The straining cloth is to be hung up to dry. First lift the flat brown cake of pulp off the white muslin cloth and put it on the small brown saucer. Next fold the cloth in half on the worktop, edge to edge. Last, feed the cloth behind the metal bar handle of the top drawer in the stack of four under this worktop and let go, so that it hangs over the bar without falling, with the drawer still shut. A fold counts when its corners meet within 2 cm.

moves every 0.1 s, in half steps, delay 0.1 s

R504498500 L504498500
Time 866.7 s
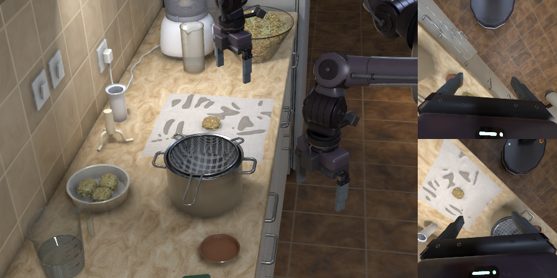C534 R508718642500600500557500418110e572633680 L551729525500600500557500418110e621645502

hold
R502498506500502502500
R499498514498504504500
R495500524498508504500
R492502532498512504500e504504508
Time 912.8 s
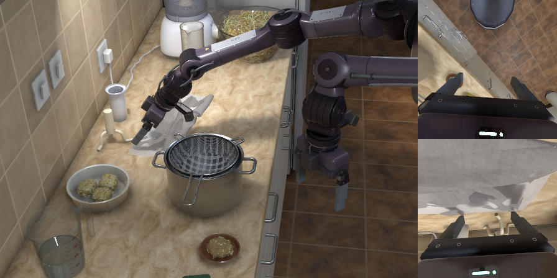C534 R436779667440580510483499401107e548696665 L551729525500600500557500418110e621645502

hold
hold
hold
R532498500500500494500
R560498503499500486500
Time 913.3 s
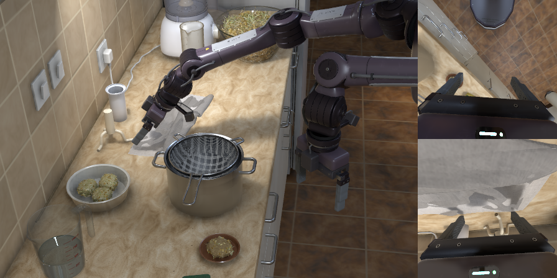C534 R436779667440580510483499402107e549696665 L551729525500600500557500418110e621645502

R574498506499500482500
R576500502497500482500
R572500498497500482500
R566498495497500482500
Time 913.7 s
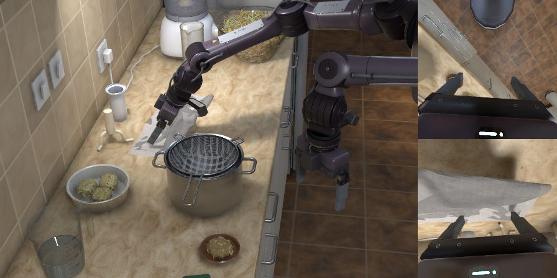C534 R450780668450586509483500402107e554691676 L551729525500600500557500418110e621645502

R564498491497500482500
R564496491497500482500
R562484493497500484500
R554470493497500488500
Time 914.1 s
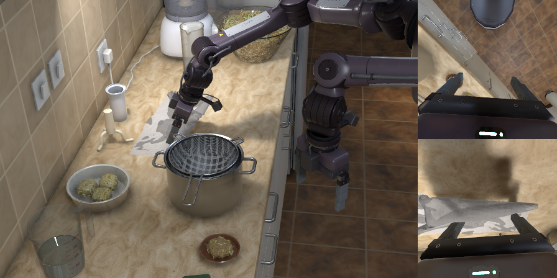C534 R463780666462592507483500402107e557688682 L551729525500600500557500418110e621645502

R536456494498500492500
R520452495
R508468498
hold
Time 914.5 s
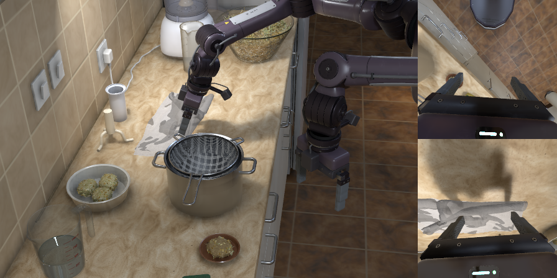C534 R471772665468594506483500402107e561683686 L551729525500600500557500418110e621645502

R502498500
hold
hold
hold
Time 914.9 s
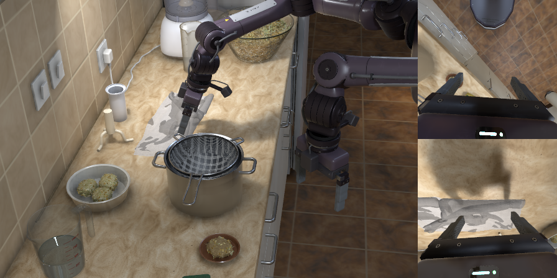C534 R471770665468595506483500402107e561682687 L551729525500600500557500418110e621645502

hold
R502498500
hold
hold
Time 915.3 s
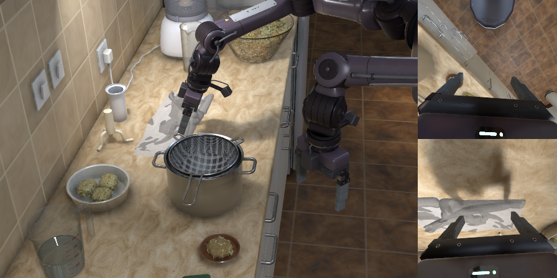C534 R471770665468595506483500402107e561682687 L551729525500600500557500418110e621645502

hold
R480496501500500508497
R450498501503500516500
R422500500503500524500e472520467
R400502499504500532500
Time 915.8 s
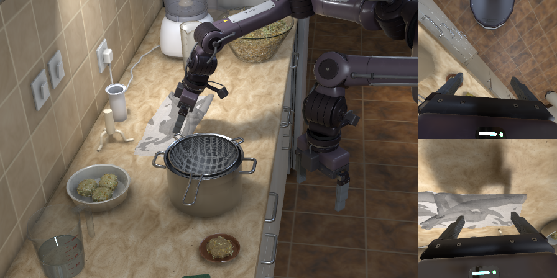C534 R465770665463593506483500402107e559684685 L551729525500600500557500418110e621645502

R394510498506500532500
R404526499505500526491
R432534498503500518500
R462538498501500512500
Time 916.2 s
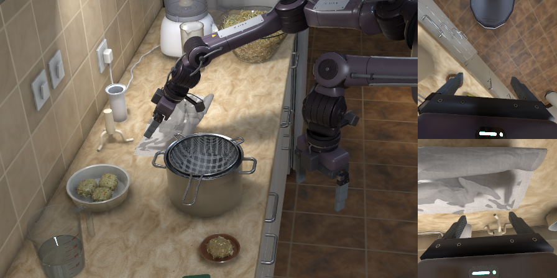C534 R443774665445583509483499402094e552691674 L551729525500600500557500418110e621645502

R486532501
R502520502
R506508502
R506500498500500500505
